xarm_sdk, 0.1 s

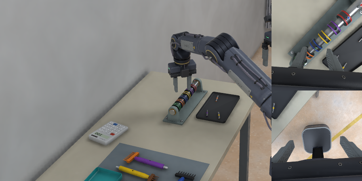R 444 -33 250, 0 0 -100, 0 -100 0, 110. L 664 284 112, 7 -1 -100, -18 -98 0, 46. Camera -886 1056 1032, 83 -30 -47, -38 -92 -9
right.set_servo_cartesian([444.3, -33.3, 250.4, 179.9, 0.1, 0.0])
right.set_gripper_position(850)
left.set_servo_cartesian([664.2, 284.4, 112.2, -179.8, -4.0, -10.7])
left.set_gripper_position(354)

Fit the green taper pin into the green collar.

right.set_servo_cartesian([444.3, -33.3, 250.4, 180.0, 0.1, 0.0])
left.set_servo_cartesian([663.3, 286.0, 95.0, -179.8, -4.0, -10.7])
left.set_gripper_position(123)
